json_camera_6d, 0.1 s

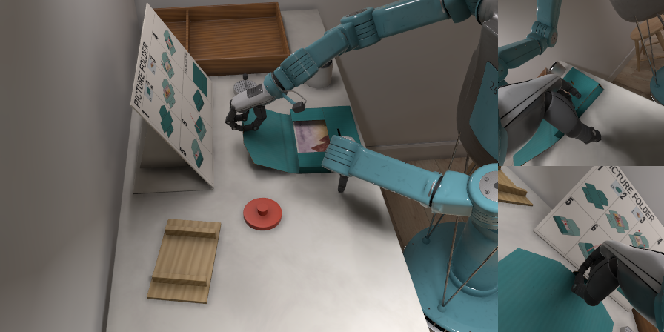R -19 -88 1331, -17 70 69, -98 -9 -16, 0, tips 18 37 106, 19 50 108, 6 44 65. L 220 12 1257, 4 58 81, -14 81 -57, 55, tips 15 0 125, 16 -95 126, 6 -44 74. Base. Camera 931, -2 -71 -71
{"right": {"position": [-0.019, -0.088, 1.331], "rotation": [0.052, 0.705, -0.707, -0.983, -0.088, -0.160], "gripper": 0.000, "thumb": [0.018, 0.037, 0.106], "index": [0.019, 0.050, 0.108], "middle": [0.006, 0.044, 0.065]}, "left": {"position": [0.220, 0.012, 1.257], "rotation": [0.989, 0.095, -0.113, -0.144, 0.806, -0.575], "gripper": 0.055, "thumb": [0.015, 0.000, 0.125], "index": [0.016, -0.095, 0.126], "middle": [0.006, -0.044, 0.074]}, "base": [0.000, 0.000, 0.000]}

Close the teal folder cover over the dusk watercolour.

{"right": {"position": [-0.009, -0.105, 1.316], "rotation": [0.052, 0.709, -0.704, -0.949, -0.185, -0.257], "gripper": 0.000, "thumb": [0.019, 0.044, 0.102], "index": [0.021, 0.043, 0.103], "middle": [0.006, 0.043, 0.064]}, "left": {"position": [0.222, 0.016, 1.261], "rotation": [0.988, 0.097, -0.119, -0.149, 0.792, -0.592], "gripper": 0.053, "thumb": [0.015, 0.001, 0.124], "index": [0.016, -0.092, 0.127], "middle": [0.006, -0.044, 0.074]}, "base": [0.000, 0.000, 0.000]}
